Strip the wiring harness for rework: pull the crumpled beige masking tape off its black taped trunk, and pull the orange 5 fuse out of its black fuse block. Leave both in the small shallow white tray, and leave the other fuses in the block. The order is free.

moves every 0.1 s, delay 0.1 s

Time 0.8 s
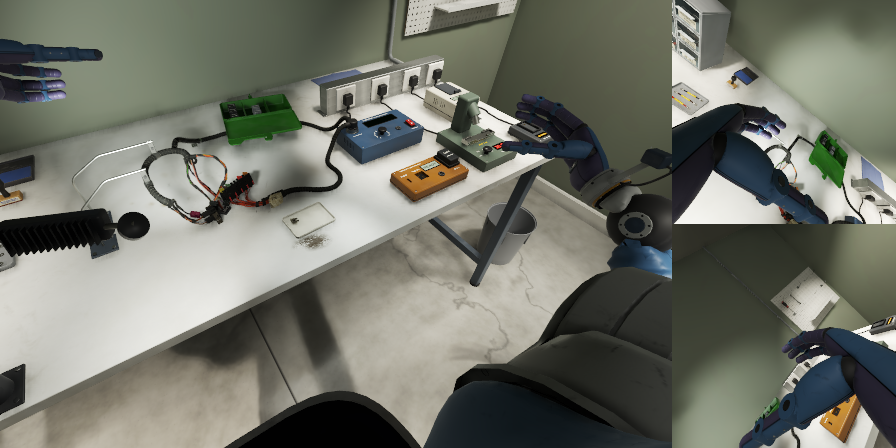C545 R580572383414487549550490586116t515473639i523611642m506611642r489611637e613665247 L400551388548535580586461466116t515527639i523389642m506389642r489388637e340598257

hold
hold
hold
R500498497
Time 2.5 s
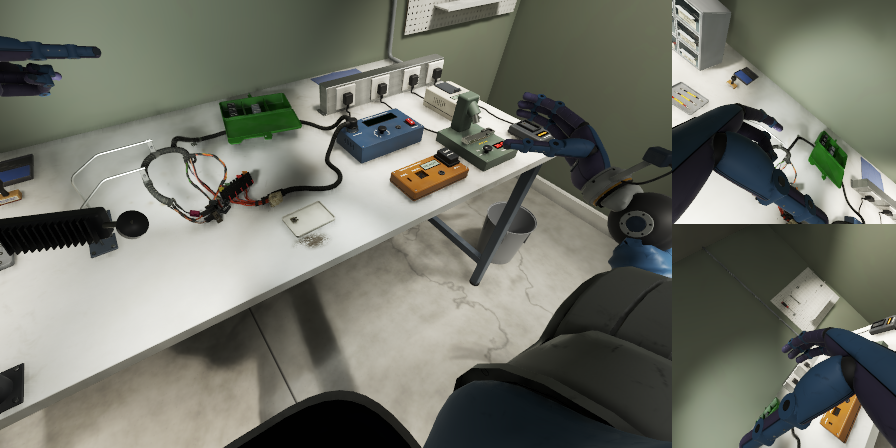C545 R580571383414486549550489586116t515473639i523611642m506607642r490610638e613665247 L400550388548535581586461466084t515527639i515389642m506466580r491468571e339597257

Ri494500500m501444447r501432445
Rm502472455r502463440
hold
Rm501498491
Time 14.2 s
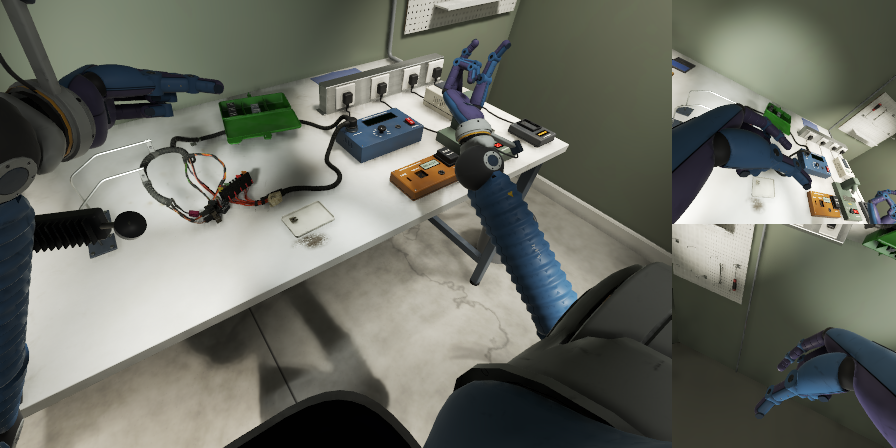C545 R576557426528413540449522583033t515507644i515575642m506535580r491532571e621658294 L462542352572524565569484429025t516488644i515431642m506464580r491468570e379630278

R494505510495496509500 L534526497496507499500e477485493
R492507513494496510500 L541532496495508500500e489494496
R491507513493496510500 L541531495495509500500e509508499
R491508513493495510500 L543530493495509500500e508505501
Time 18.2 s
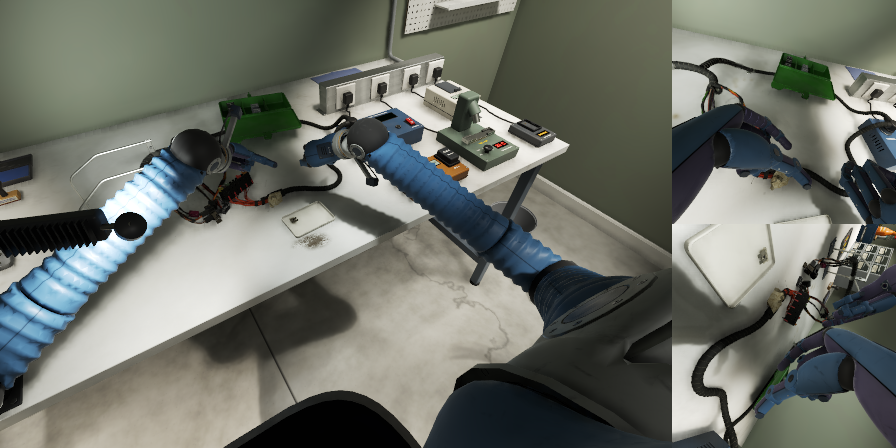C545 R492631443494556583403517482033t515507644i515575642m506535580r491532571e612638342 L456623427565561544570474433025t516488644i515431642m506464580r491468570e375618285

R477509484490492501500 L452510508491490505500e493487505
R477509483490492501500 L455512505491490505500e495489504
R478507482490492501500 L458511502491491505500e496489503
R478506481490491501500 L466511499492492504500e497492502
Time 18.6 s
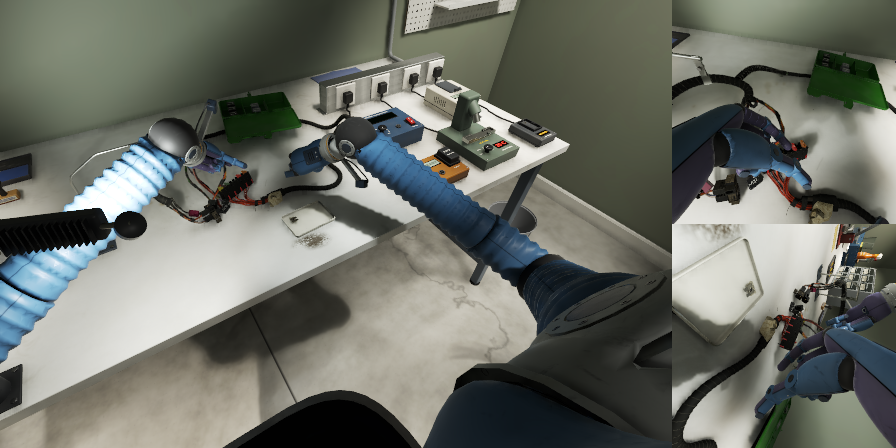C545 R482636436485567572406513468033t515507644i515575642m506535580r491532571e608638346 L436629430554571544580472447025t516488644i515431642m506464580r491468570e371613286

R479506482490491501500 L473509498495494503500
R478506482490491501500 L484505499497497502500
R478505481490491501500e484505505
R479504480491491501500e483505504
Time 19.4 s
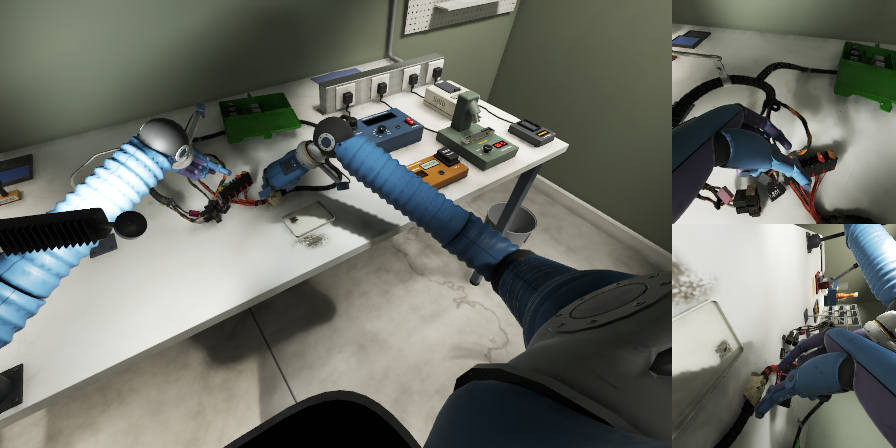C545 R466642421469582549416500446033t515507644i515575642m506535580r491532571e596639351 L426633430548576542585471455025t516488644i515431642m506464580r491468570e369611286

hold
R500499500
hold
R500499500
R500500501
hold
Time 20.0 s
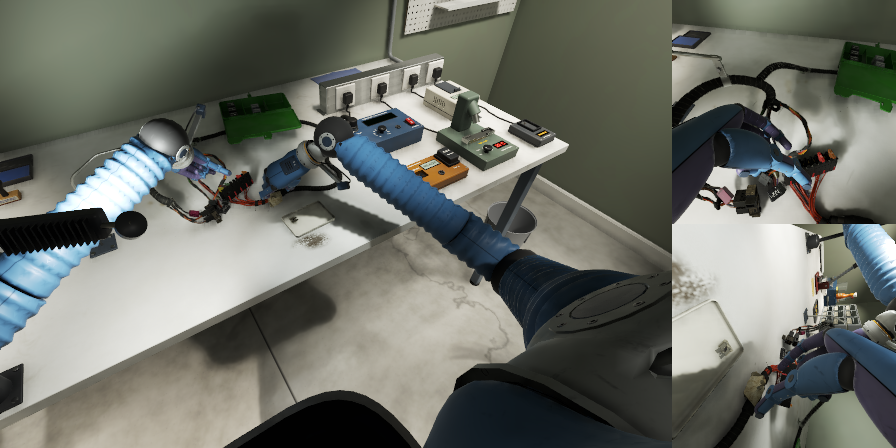C545 R466642422469582548416500446033t515507644i515575642m506535580r491532571e596639351 L426633430548577542585471455025t516488644i515431642m506464580r491468570e370611286

hold
hold
Le507507502
Le518521501
Le527532499
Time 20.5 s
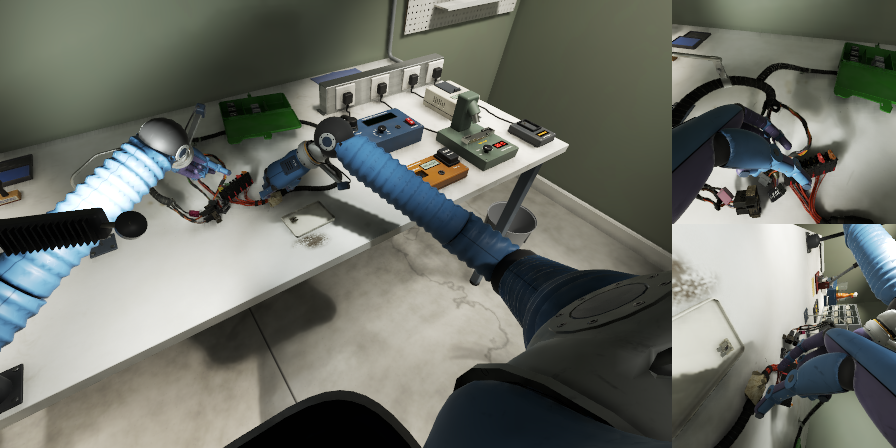C545 R466642422469582548416500446033t515507644i515575642m506535580r491532571e596639351 L426633431548576543585471455025t516488644i515431642m506464580r491468570e370612286

L501497498e532534499
Le535532500
Le536530501
L499499498e537528501
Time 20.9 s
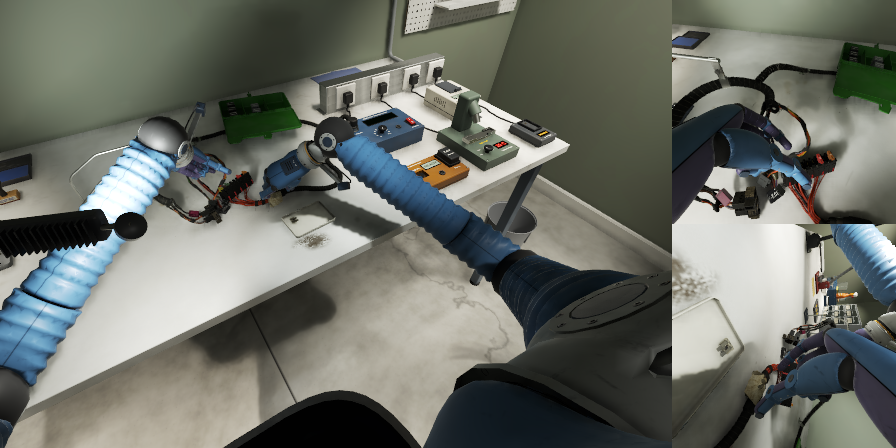C545 R466642421469582548416500446033t515507644i515575642m506535580r491532571e597639350 L427633430549576542584471455025t516488644i515431642m506464580r491468570e383625285

L499500499e540526502
Le542523503
L500498499e536517503
Le520509502
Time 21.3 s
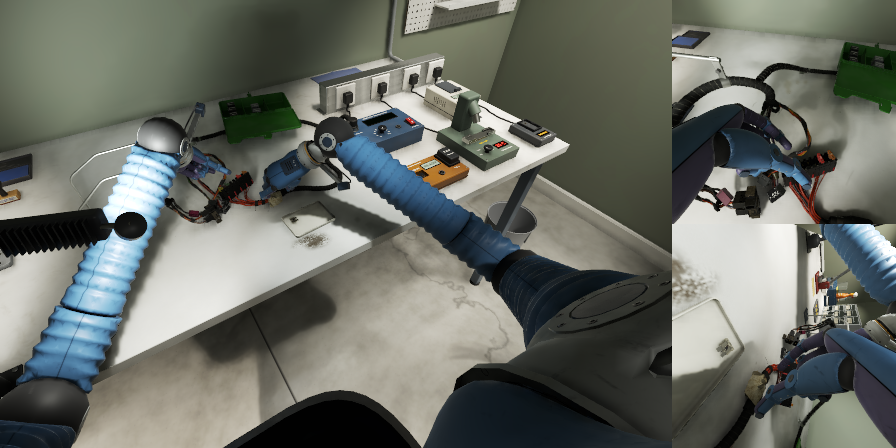C545 R466642421469582548416500446033t515507644i515575642m506535580r491532571e597639350 L426633430549576542584471455025t516488644i515431642m506464580r491468570e399637285

hold
hold
L499498499500499500500
hold
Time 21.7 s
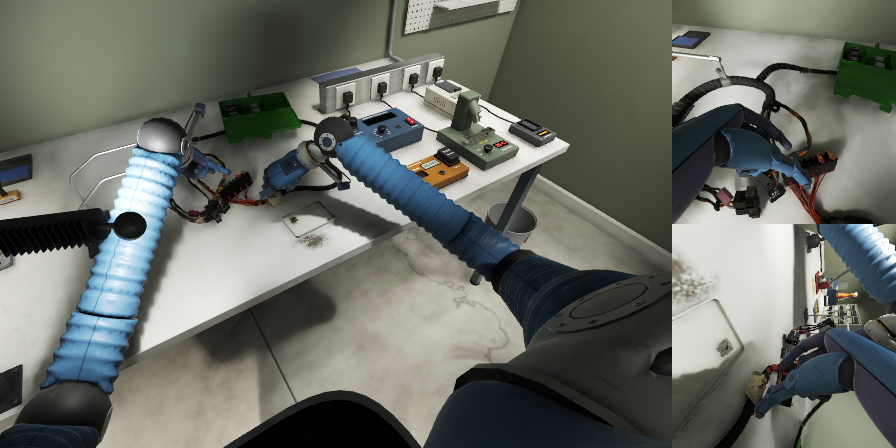C545 R466642421469582548416500446033t515507644i515575642m506535580r491532571e597639350 L426633430549576543585471455025t516488644i515431642m506464580r491468570e403639285

R499500500 L502501501e497496502
R495505501500501500500 L506509507501501500500e490492503
R492510503 L509516513502501500500e495493505
R493513505 L510520514e506497506
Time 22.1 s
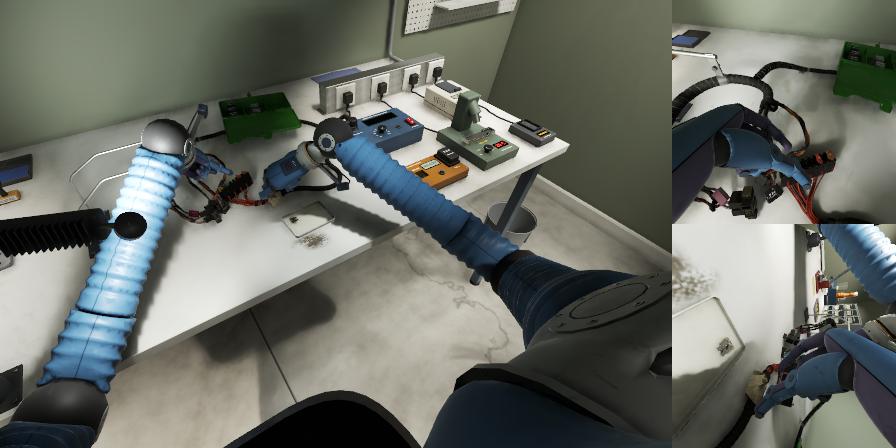C545 R466643422469582548415500447033t515507644i515575642m506535580r491532571e596640350 L427634431548576543585471456025t516488644i515431642m506464580r491468570e401638285

R495514505 L511519513e509497508
R496514505 L510516511e501492507
R496512503 L508513508e495491506
R497508502501501500500 L504508504e498494505
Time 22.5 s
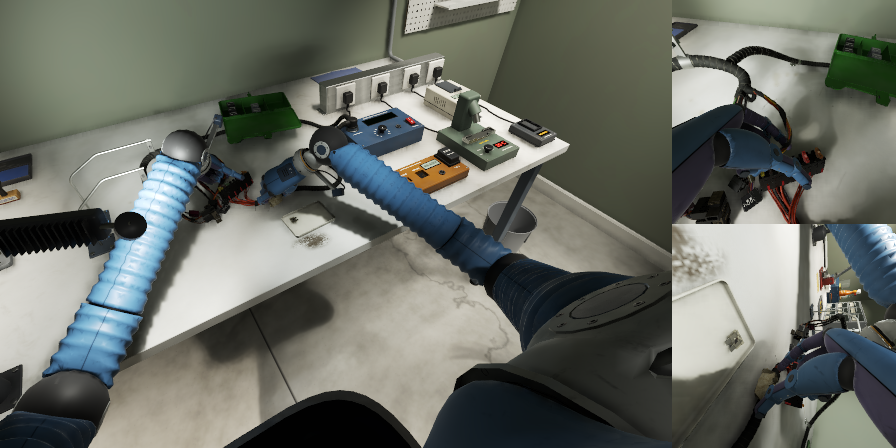C545 R463650424470582548415500447033t515507644i515575642m506535580r491532571e593642349 L432644438549576543584472454025t516488644i515431642m506464580r491468570e402636287

R498505500 L502505501e502498503
R499501500
hold
L501499499m500502501
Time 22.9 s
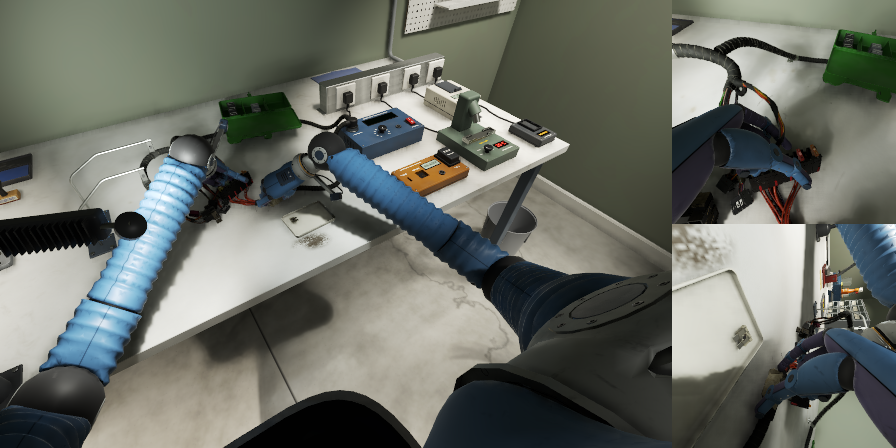C545 R462653425470582549415500448033t515507644i515575642m506535580r491532571e593643349 L433647440548576544585472455025t516488644i515431642m506464580r491468570e401634288

hold
Lm501502501
hold
R500497498 Lm501502501
R500496498
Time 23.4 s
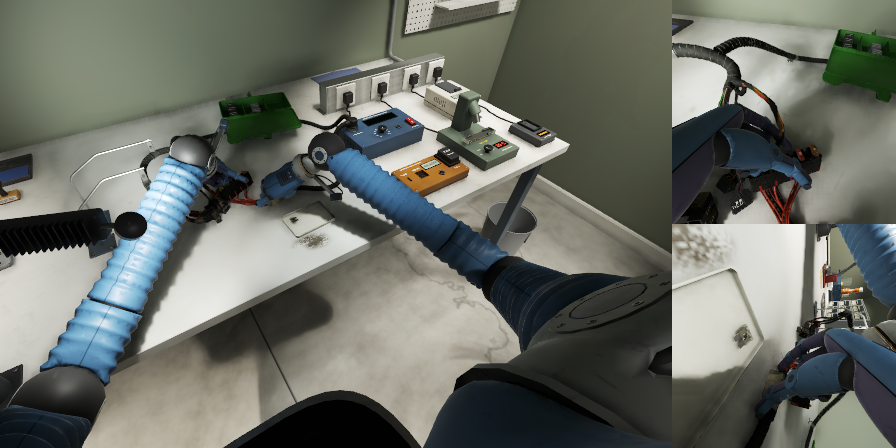C545 R462654426470582549415500448033t515507644i515575642m506535580r491532571e592643349 L433647440549576544585472455025t516488644i515431642m507465580r491468570e401634288

hold
hold
Lm500503501
Ri500499500 Lt498499500m500502501
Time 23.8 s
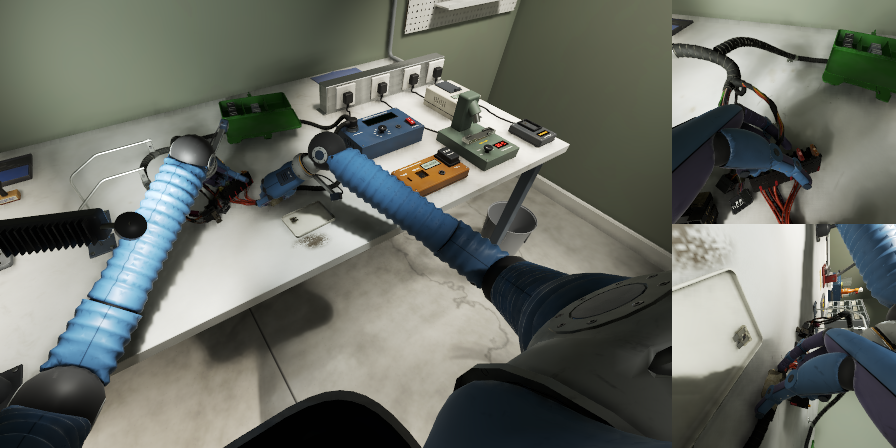C545 R462653425470582549415500448033t515507644i515575642m506535580r491532571e593643349 L433647440549576544585472454025t517488644i515431642m507465580r491468570e401634288

R500499499t499505500i500496500 L500499499t498496500i500504500m500501500
R500500499i500495500 L499499500t498495500
Rt499505500i500495500 Li500504500
Rt499505500i500495500 Lt499495500i500504500
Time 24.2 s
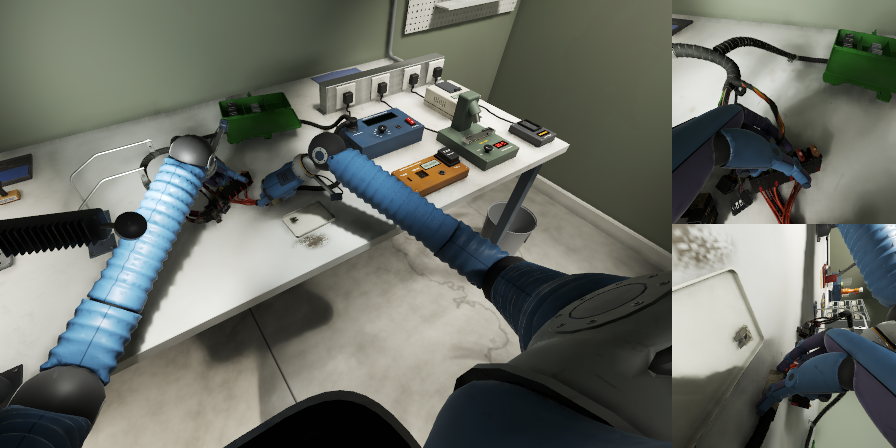C545 R462654425470582549415500448027t516511644i515571642m506535580r491532571e593643349 L433647440549576543585472454021t516486644i515435642m506465580r491468570e401634288

Rt499505500i500495500 Lt499495500i500504500m500501501
Rt499505500i499500500 Lt499495500i500504500
Rt499505500i500501500 Lt498495500i500504500
Rt499505500 Lt498495500i500504500
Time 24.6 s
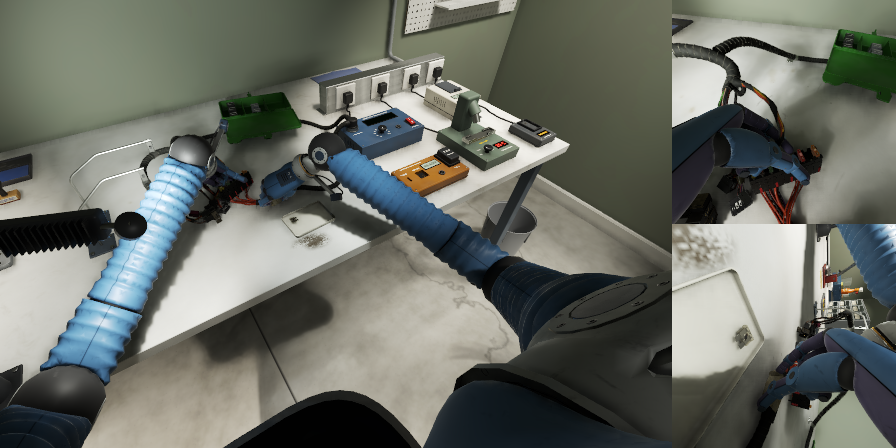C545 R462654425470582549415500448022t516514644i515568642m506536580r491532571e593643349 L433647440549576544585472455016t516482644i515439642m506464580r491468570e401634288

Rt499503500i501495499m500499499r500500499 Lt499495500i500505500
Rt499503501i501494499m500499496r500500496 Lt499500500i500505500
Ri500494499m500500496 Lt499499500i500501500
Rt499504500m501500496r500500496 Lt499493500i500505498m500501498r500500498
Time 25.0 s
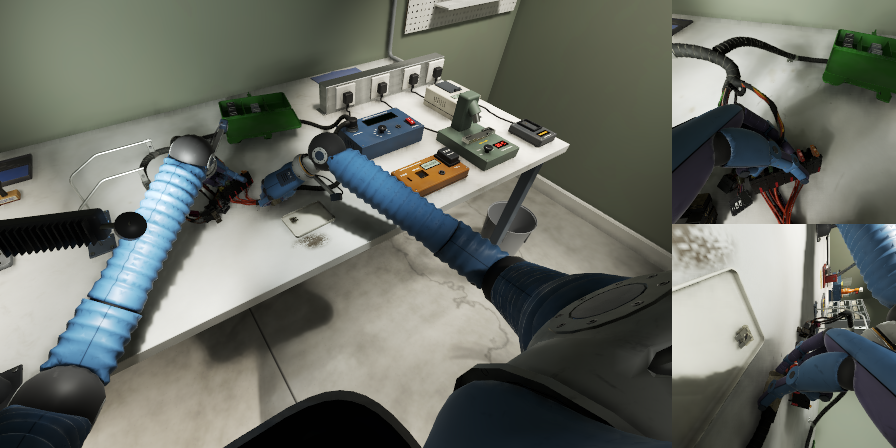C545 R462654425470582549415500448020t516516645i515566642m506535579r491532568e593643349 L433647440549576544585472455013t516482644i515442643m506464580r491468570e401634288

Rm501500496r500501497 Li500505498m500500496r500500496
Rt499504500
Ri501497499m500499497r500501498 Lm500500496r500500496
Rm500499497 Lt499494500m500500496r500499496
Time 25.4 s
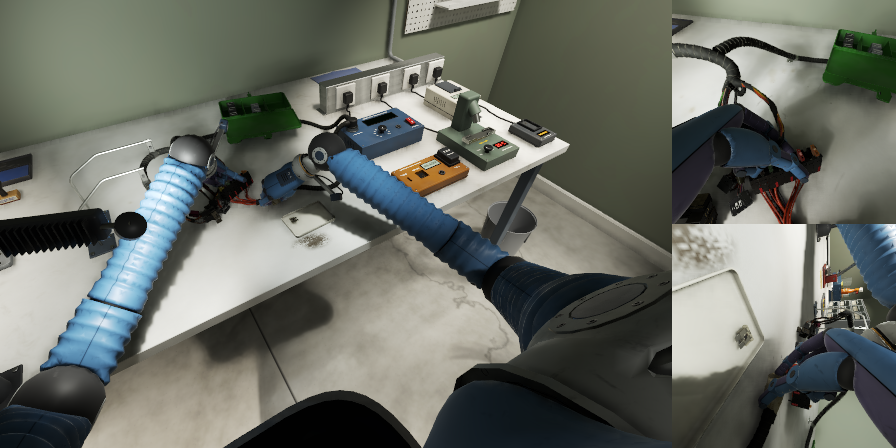C545 R462654425470582549415500448017t516518645i515564642m507536577r491532565e593643349 L433647440549576544585472455012t516480644i515443642m506464578r491468567e401634288

R501498497i500497500 Li501506498
R503497494t499503500m500499497 Lm501500496r500499497
R505497490
R507497487t499503500i500498500
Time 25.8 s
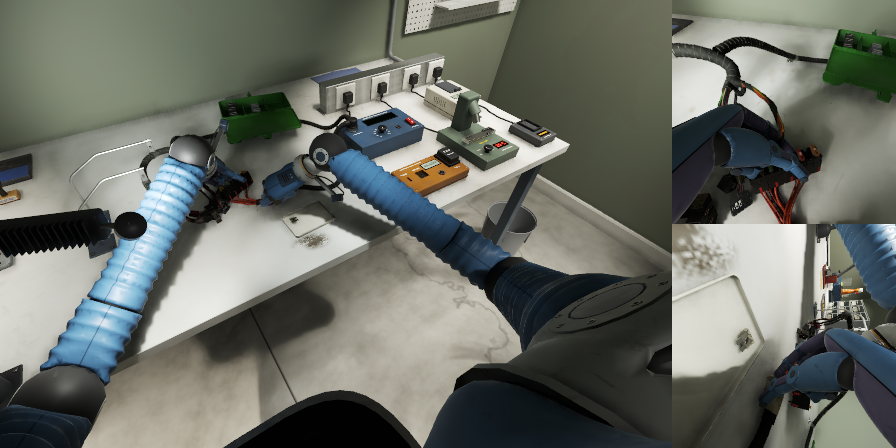C545 R463653424470582549415500448013t516520645i515561642m506536575r491533564e594643348 L433647440549576544585472455011t516479644i515442642m506463575r491467562e401634288

R508498486t499503500i500498500m501499498
R507497486t499500500i500500501m500498506r500499507 Lm500501497r500499500
R504498490t499503500i500497501
Ri500496500
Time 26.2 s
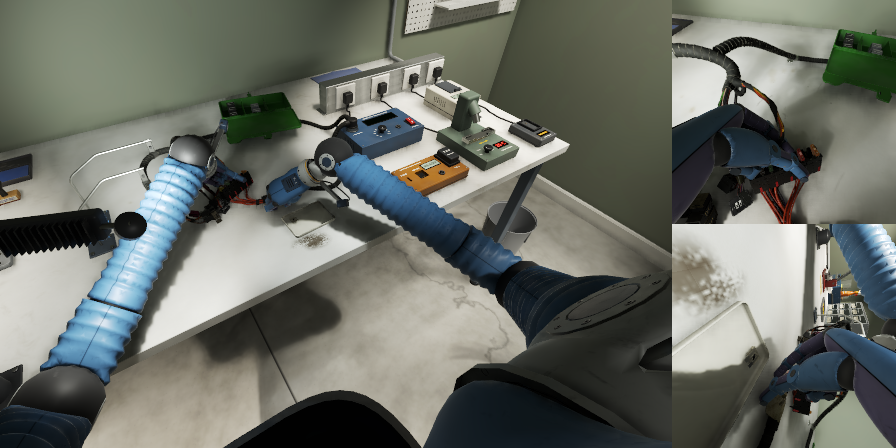C545 R466653419470582549415500448011t516521645i515560642m506536575r491532565e598643346 L433647440548576544585472455011t517479645i515442642m507463575r491467562e401634288

R500498499i500494500
Rt498503499i499494499
Lm500501497
Rt499503499i500495500
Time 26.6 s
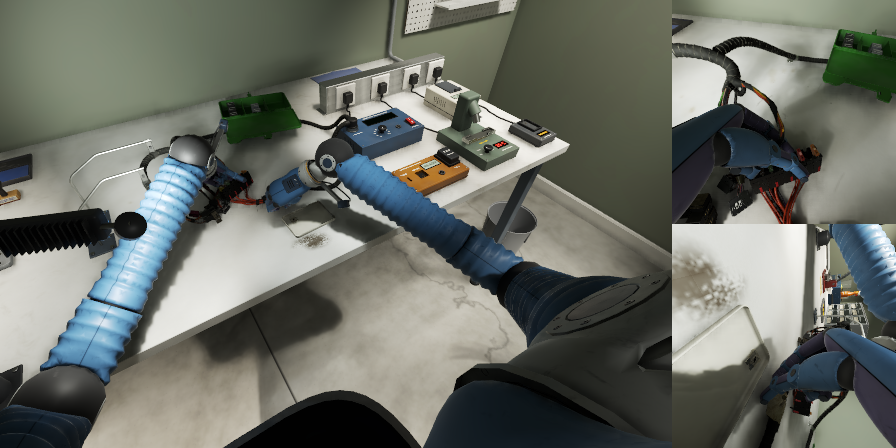C545 R466653418470582549415500448006t516523645i515554642m506535579r491532571e599643345 L433647440549576544585472455011t517479645i515442642m506464573r491466562e401634288

Rt499505500i500495500
Rt498505500i500495500
Rt499505500i500494500
R499498498t499504499
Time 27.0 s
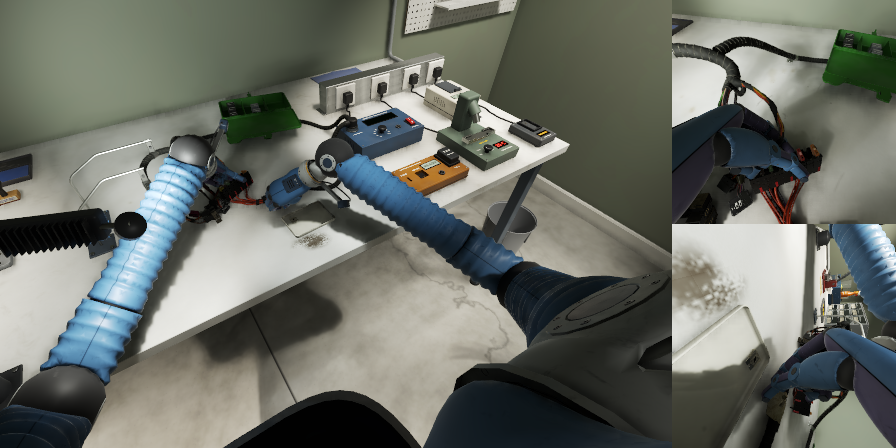C545 R466653419470582549415500448000t516527645i515549642m506535579r491532571e599643345 L433647440548576544585472455011t517479645i515442642m506464572r491466562e401634288

Rt499504499m500500502
Rt499504499
R500494500t499505499
R499487504t499505499
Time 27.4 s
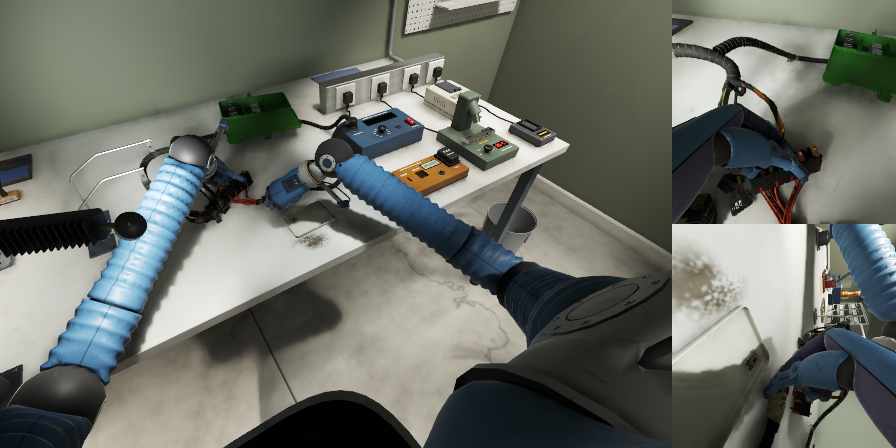C545 R466653418470582549415500448000t516531644i515545643m506535580r491532571e599643345 L433647440548576544585472455011t517479645i515442642m506464572r491466562e401634288

R497482509t499505498
R494483513t499505498
R492487516t499502499i501496498
R491493517t499503499i501493497m500499498r500500497
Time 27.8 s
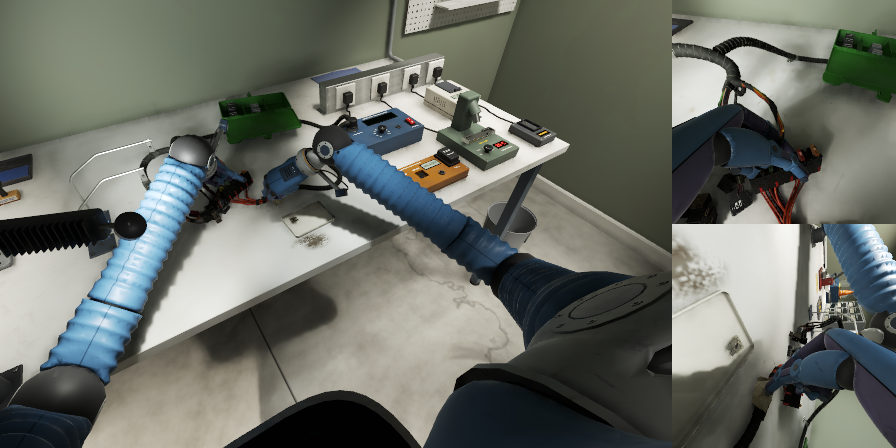C545 R465647423470582549415500448000t517536643i515548643m506536581r491532571e596641349 L433647440548576544585472455011t517479645i515442642m506464572r491466562e401634288

R493499515i501493497m500500497r500500496
R495505508500500500500
R498505503i501495498m500500497r500501497
R499504500t499502499m500500497r500501497
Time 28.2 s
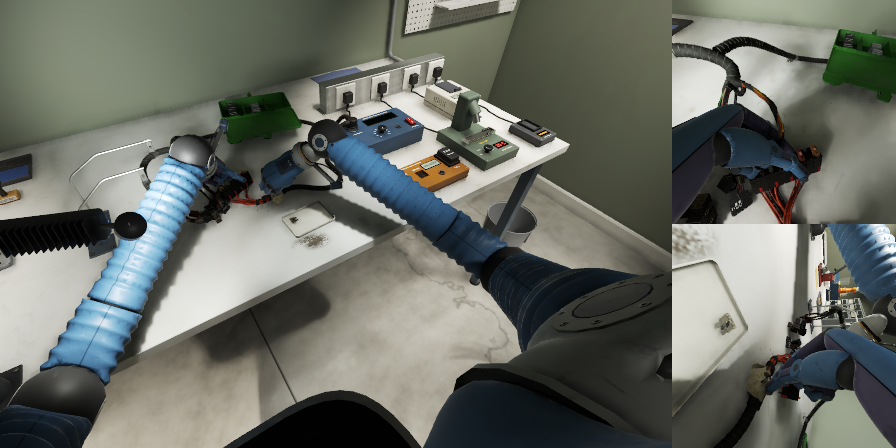C545 R462648428470582549415500448000t517536643i515547643m506536580r491532567e592640352 L433647440548576544585472455011t517479645i515442642m506464572r491466562e401634288

R500502499
R501502497m500500497
R502501495t499502498
R503501493i500496498m500500497
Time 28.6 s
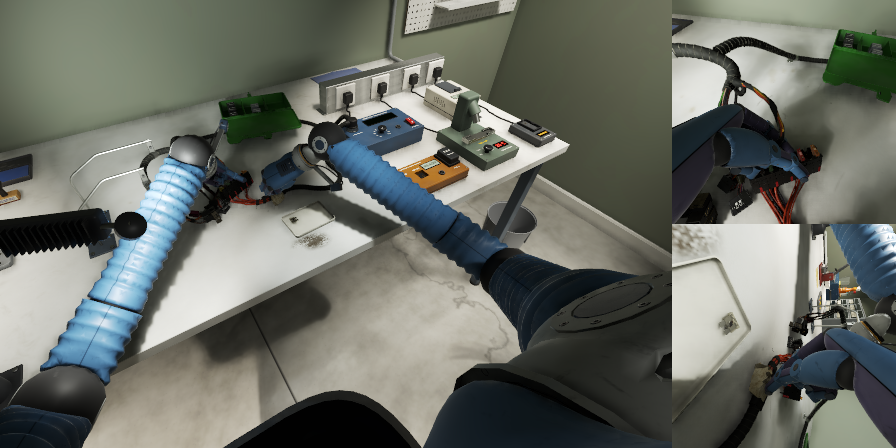C545 R462649429470582549415500448000t517536643i515547643m506537579r491533564e592640352 L433647440548576544585472455011t517479645i515442642m506464572r491466562e401634289

R504501490t499501498
R505500487
R506499485t499499498i501496498
R507499483
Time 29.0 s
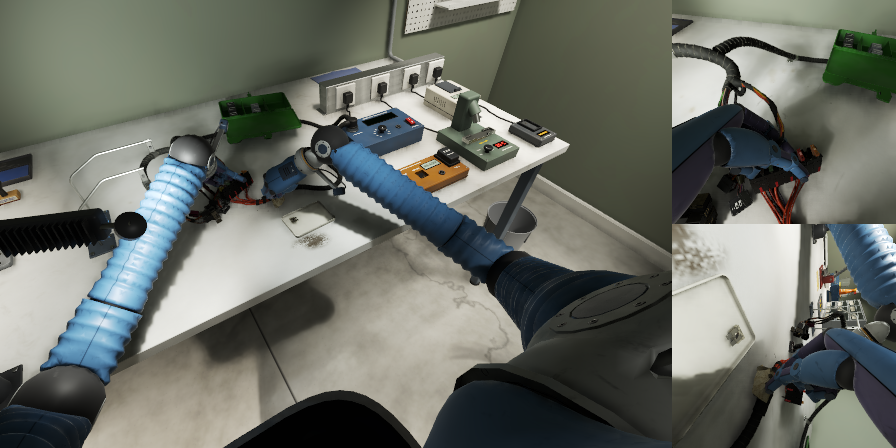C545 R464649425470582549415500448000t517537643i515548643m506537578r491533564e595640350 L433647440549576544585472455011t517479645i515442642m506464572r491466562e401634288

R507499483e508504491
R507500484
R505497486t499498498i500496499
R503492492t499497498
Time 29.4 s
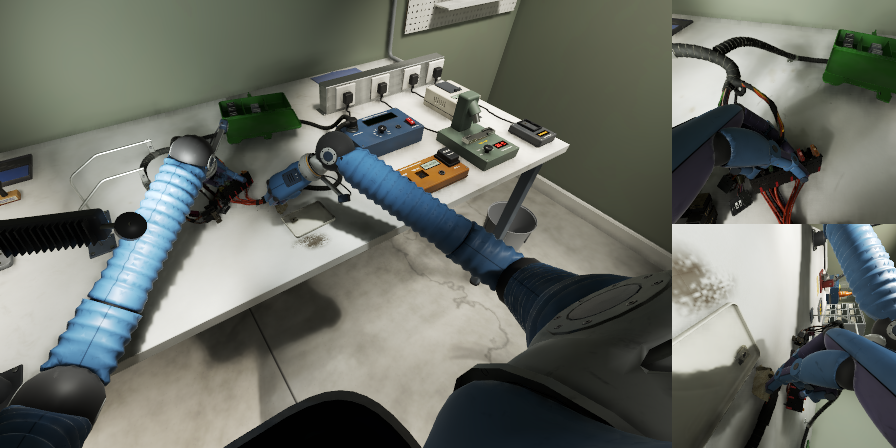C545 R467649419470582549415500448000t517538643i515548643m506537578r491533564e599641347 L433647440549576544585472455011t517479645i515442642m506464572r491466562e401634288

R500486497500503500500i500496499
R497481501500511500500t499496498i500497499m500499498
R496483501500513500500t499495498i500498499r500500501
R497489499500508500500m500498499r500499502
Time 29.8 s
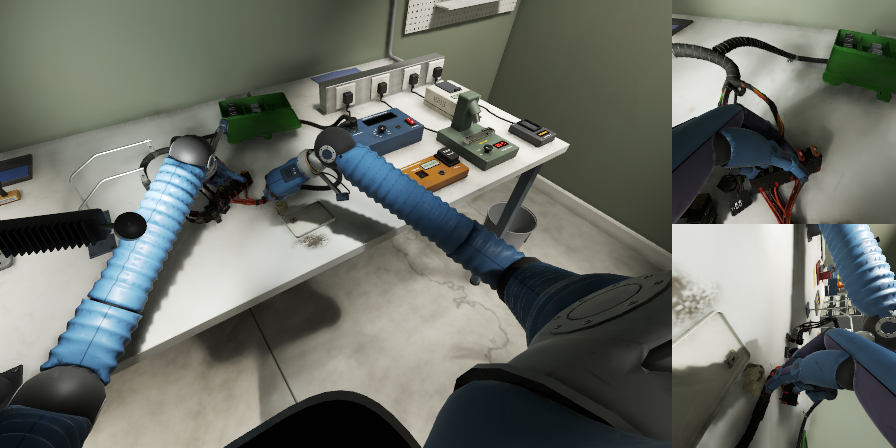C545 R467644418475582552410500456000t517538643i514549644m506537578r491533564e599641347 L433647440549576544585472455011t517479645i515442642m506464572r491466562e401634288

Rr500499503
Rm500498499
R500498499r500500501
R500498499
hold
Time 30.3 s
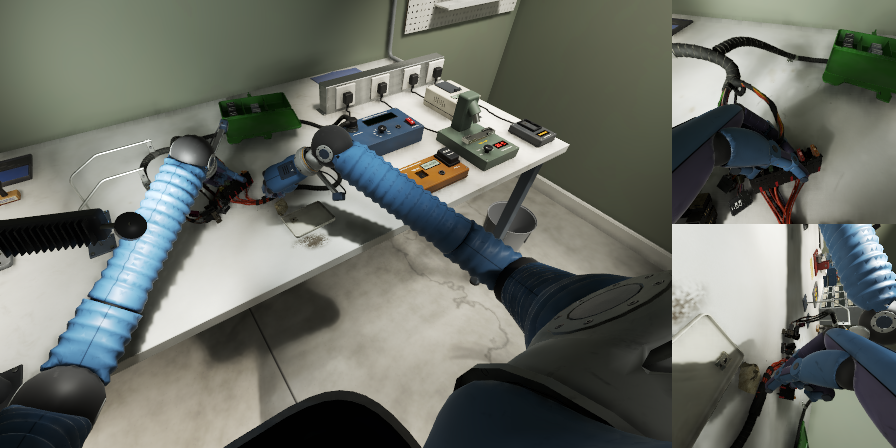C545 R467643419477582553408500460000t517538643i514549644m506536579r491532567e598642347 L433647440548576544585472455011t517479645i515442642m506464572r491466562e401634288

hold
hold
R499499498499502500500t499494498i500499500
R498501498497504499500t499485499i499509501m499499500r500500501
R498501498497505499500t499474499i499521501m499499501r500500503
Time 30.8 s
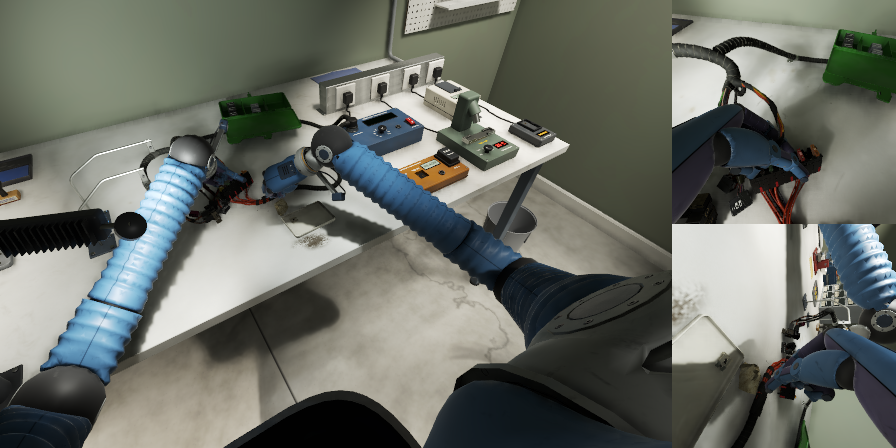C545 R467643418478583552407500462000t518538643i514550644m506536579r491532567e597642347 L433647440548576544585472455011t517479645i515442642m506464572r491466562e401634288

R498501498497505499500t499469498i499526500m499499502
R498501498497505499500i500520500
R498501498497505499500
R498500498497504499500i501501499
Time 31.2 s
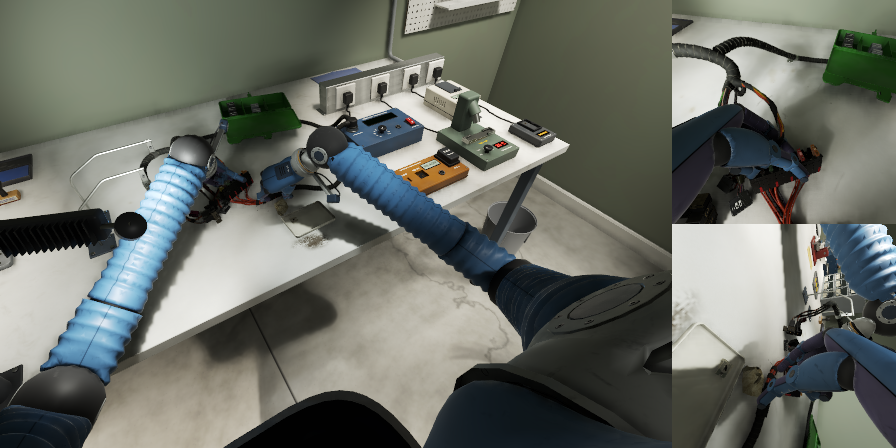C545 R466644418483585549405499469025t518515644i514576644m505535581r491532570e595643347 L433647440549576544585472455011t517479645i515442642m506464572r491466562e401634288

R498500499497504499500t498492498i500498499
R498501499497505499500i500498499m500499500
R498502498497505499500i500498499
R498501498497505499500m501500499
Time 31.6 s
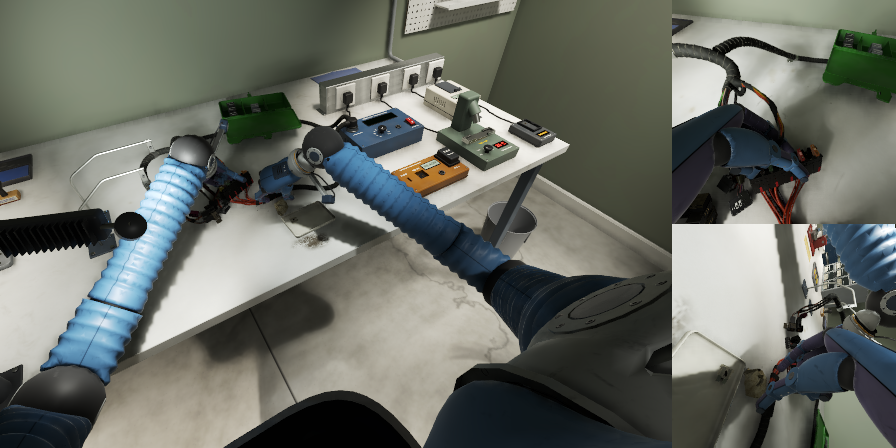C545 R466646418488588546403499476028t517511644i514574643m505534581r491532570e593644347 L433647440548576544585472455011t517479645i515442642m506464572r491466562e401634288

R498501498497505499500i501498500m501500499
R498501498497505499500t499495499m500500499
R498501498497504499500
R499505498498503499500t499496499
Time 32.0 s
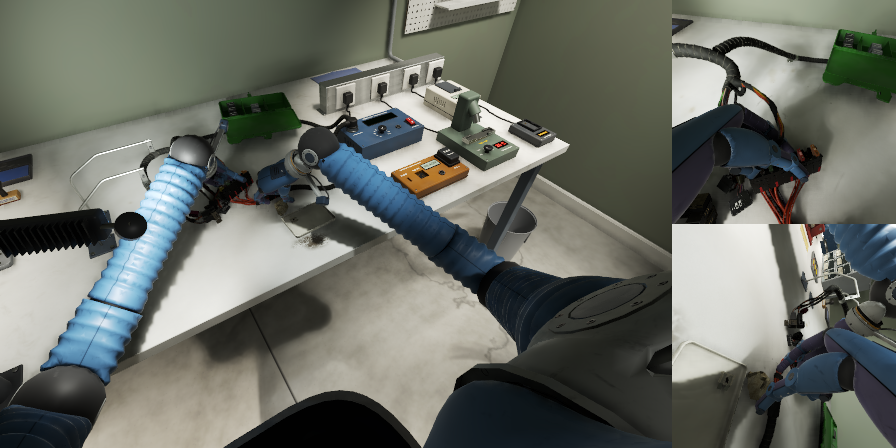C545 R465647417492590543402500483028t517510644i515572643m506534580r491532570e590645347 L433647440548576544585472455011t517479645i515442642m506464572r491466562e401634288

R499509498
R499511498t499498500
R500510499i500499499
R500507499t499499500
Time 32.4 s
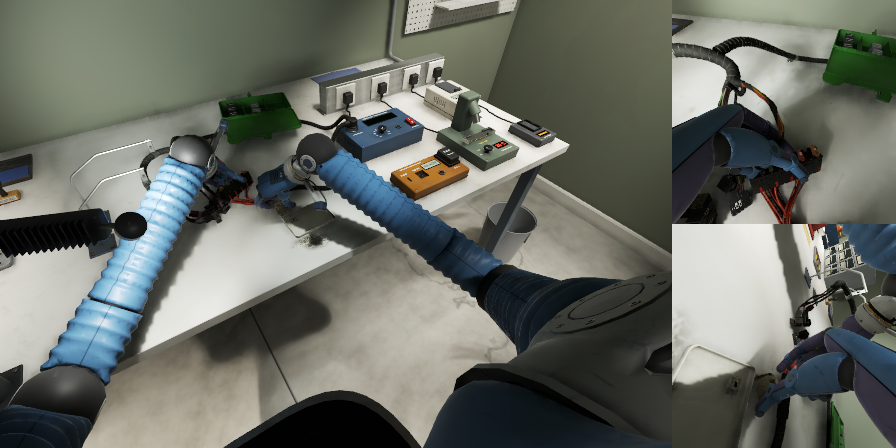C545 R465651417494591541401500485030t516508644i515572643m505534580r491532570e589646346 L433647440548576544585472455011t517479645i515442642m506464572r491466562e401634288

R500504499e498504496
Rt500502500
hold
hold
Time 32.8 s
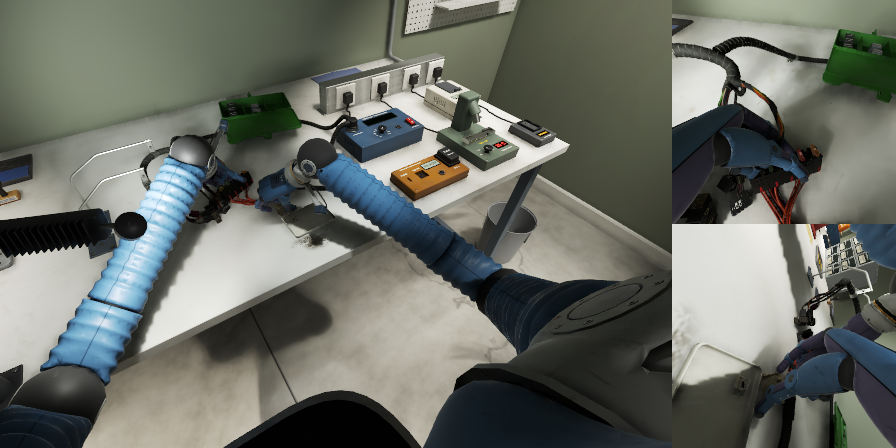C545 R465654417494591542401500485030t516507644i515571642m505534580r491532570e589648345 L433647440548576544585472455011t517479645i515442642m506464572r491466562e401634288

Rt499501500
Rt499499500i500499500m501500500
Rt499503501i500496500
hold
Rt499502501i500496500
Ri500496500
Rt499500500i500496500
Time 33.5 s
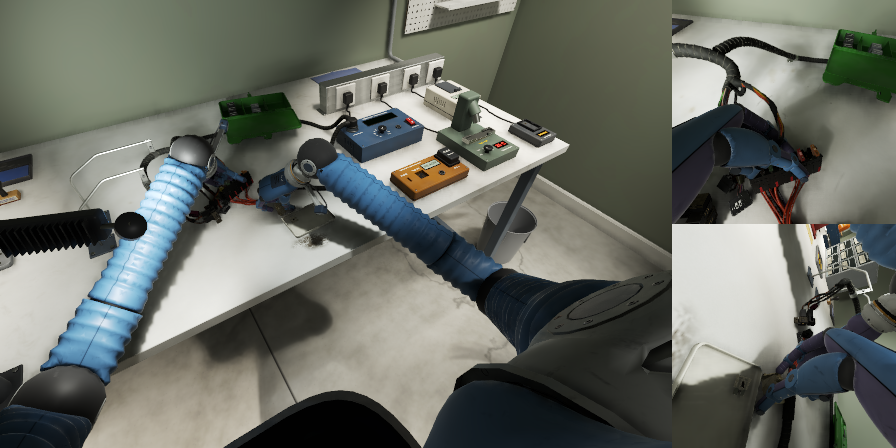C545 R465654417494591542401500485025t516511645i515567642m506534580r491532570e589648345 L433647440548576544585472455011t517479645i515442642m506464572r491466562e401634288

Rt499494499i500496500
Ri500496500
Ri500496500
Rt500496500i500495500
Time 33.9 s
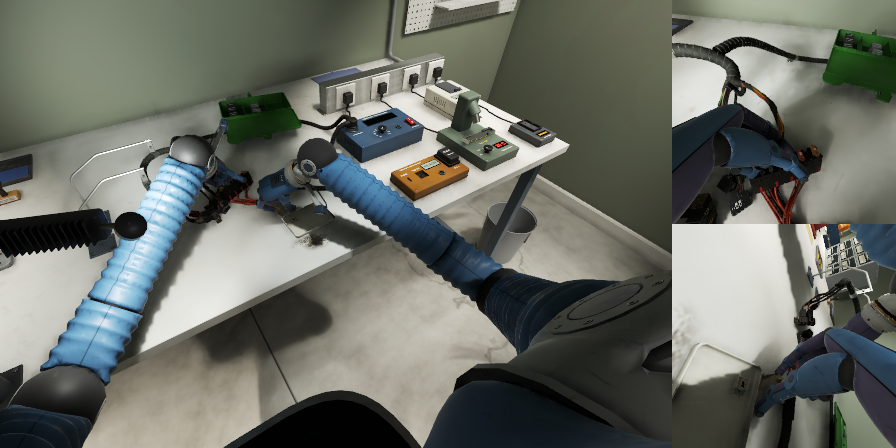C545 R465654417494591542401500485026t515507644i515562642m506534580r491532570e589647345 L433647440548576544585472455011t517479645i515442642m506464572r491466562e401634288

Rt500496500i500495500
Rt500496500i500495500
Rt499495499i499495500
Rt500488497i500495500
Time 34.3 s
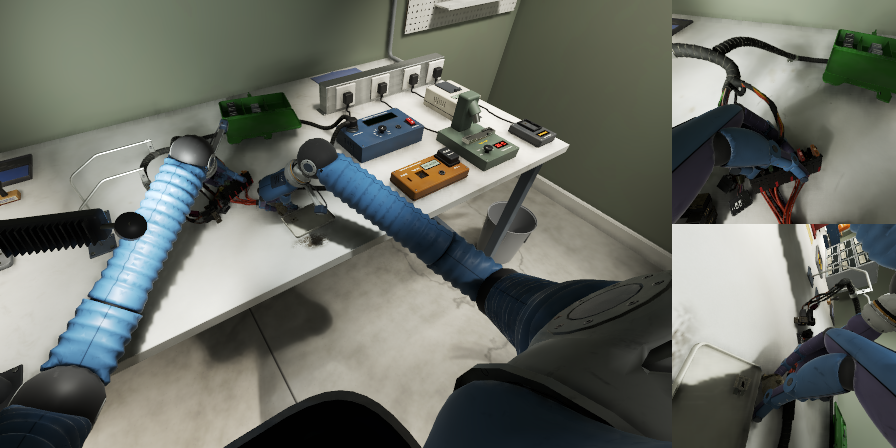C545 R465654417494591542401500485028t515502644i515557642m506534580r491532570e589647345 L433647440548576544585472455011t517479645i515442642m506464572r491466562e401634288

Ri500495500
Rt500492498i500494500
Ri500494500
Ri500494500
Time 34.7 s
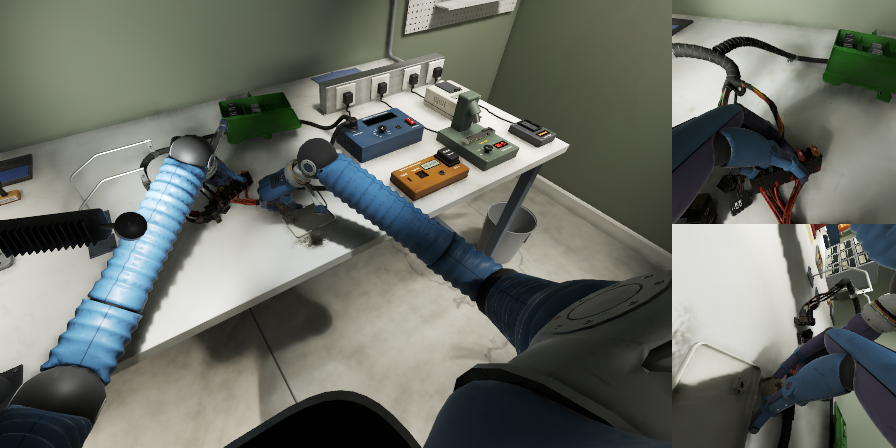C545 R465654417494591542401500485036t515491642i515551643m506534580r491532570e589648345 L433647440548576544585472455011t517479645i515442642m506464572r491466562e401634288

Rt500503501i500497499
Rt500506501i500497498m500500497r500500498
Rt500503500i500499500m500500501r500500501
Rt500502500m500500501
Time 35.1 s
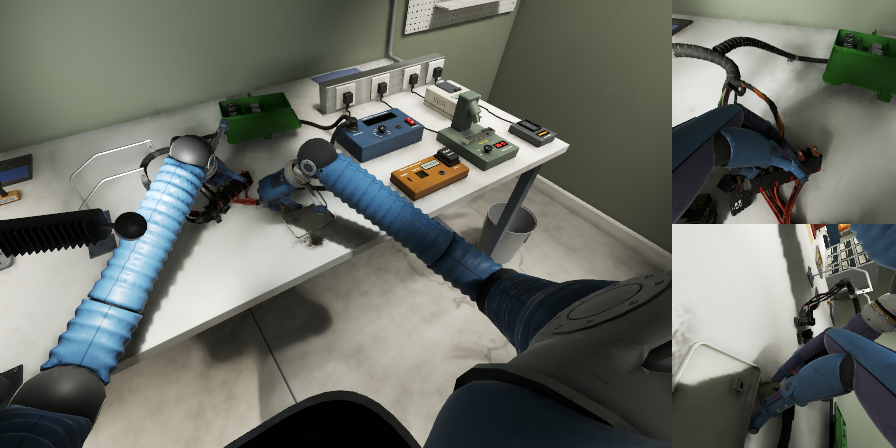C545 R465654417494591542401500485033t515491642i515546642m506534580r491532570e589648345 L433647440548576544585472455011t517479645i515442642m506464572r491466562e401634288

Rt500502500
Rt500503500
hold
Rt500504501
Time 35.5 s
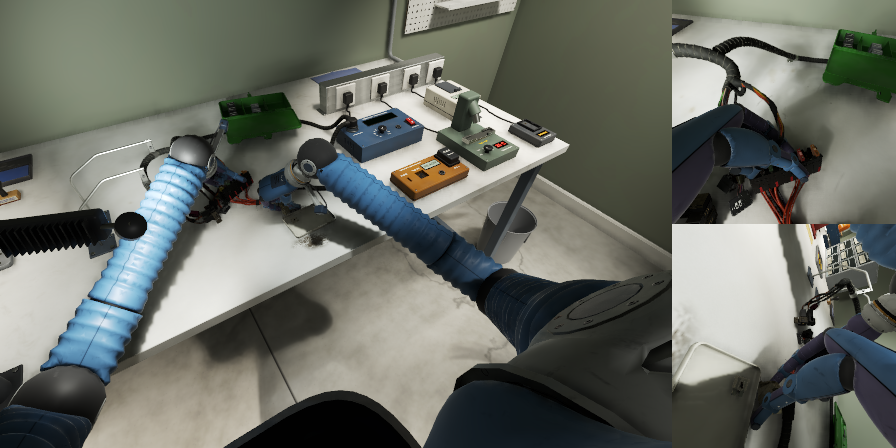C545 R465654417494591542401500485029t515496642i515545642m506534580r491532571e589648345 L433647440548576544585472455011t517479645i515442642m506464572r491466562e401634288

Rt500505501
Rt500505501
Rt500505501
Rt500505501
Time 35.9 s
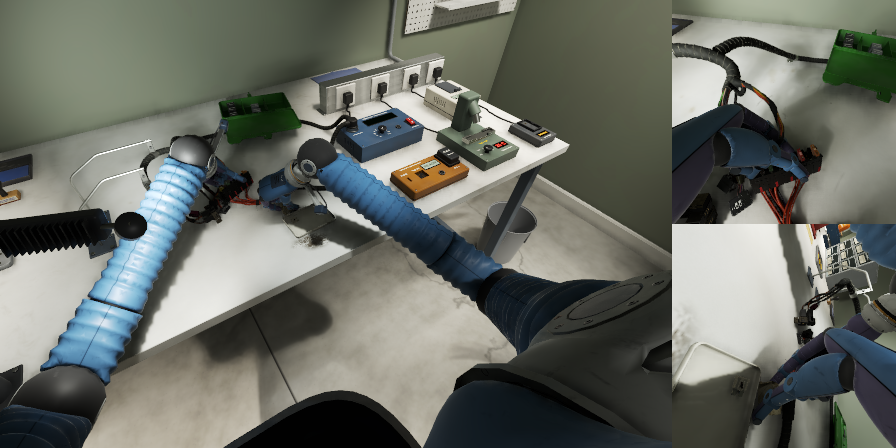C545 R465654417494591542401500485024t515500643i515545642m506534580r491532571e589648345 L433647440548576544585472455011t517479645i515442642m506464572r491466562e401634288

hold
Rt499504500
Rt499504500
Rt499504500
Rt499505501
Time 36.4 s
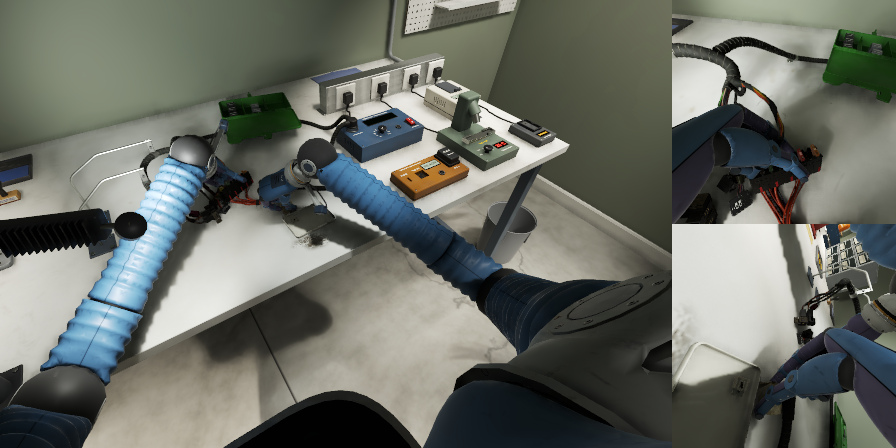C545 R465654417494591542401500485019t516506644i515545642m506535580r491532571e589648345 L433647440548576544585472455011t517479645i515442642m506464572r491466562e401634288

Rt499505501
Rt499505500
hold
Rt500504500
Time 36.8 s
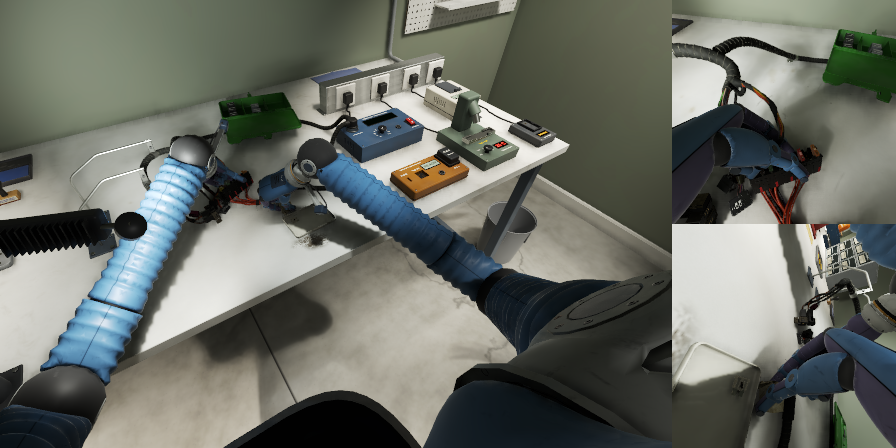C545 R465654417494591542401500485015t516510644i515545643m506535580r491532571e589648345 L433647440548576544585472455011t517479645i515442642m506464572r491466562e401634288

Rt499505500
Rt499505500
Rt499501500
Rt499503501i501495498m500499499r500500498
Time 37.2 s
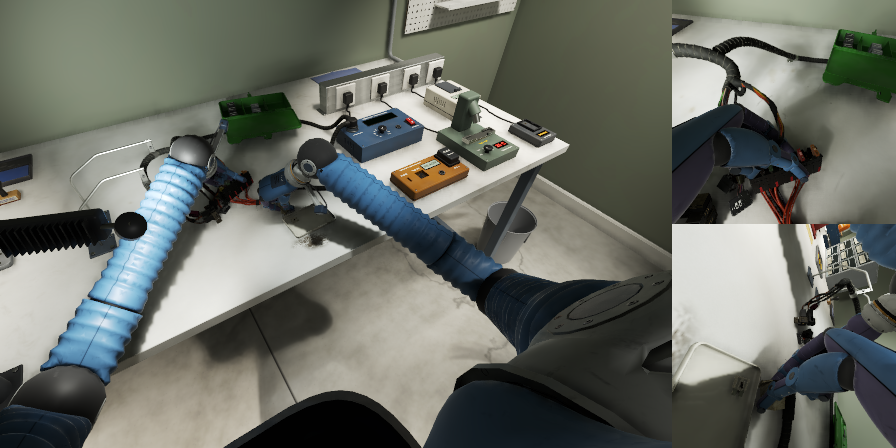C545 R465654417494591542401500485013t516513644i515546643m506536580r491532571e589647345 L433647440548576544585472455011t517479645i515442642m506464572r491466562e401634288

Ri501494497m500499496r500500496
Ri500495498m500500496
Rt499504500i500498499m500500496r500500496
Rm501500496r500501497
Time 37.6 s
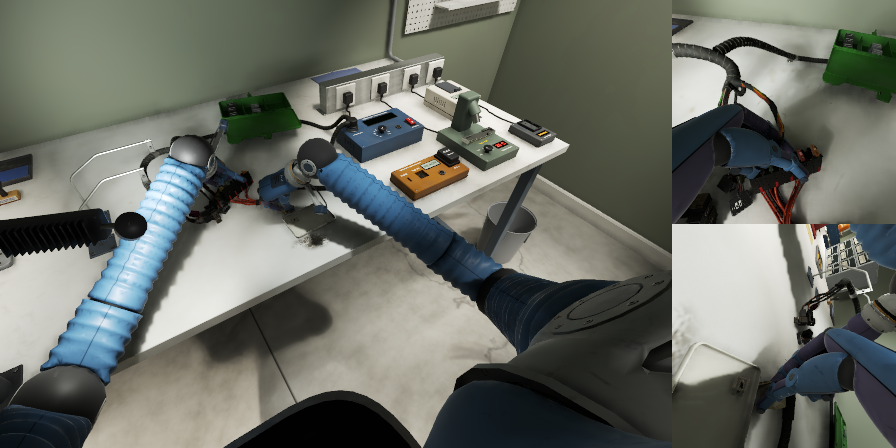C545 R465654417494591542401500485012t516512645i516543641m506536578r491532567e589647345 L433647440548576544585472455011t517479645i515442642m506464572r491466562e401634288

hold
Rm500499497
hold
R499496499
R500492499
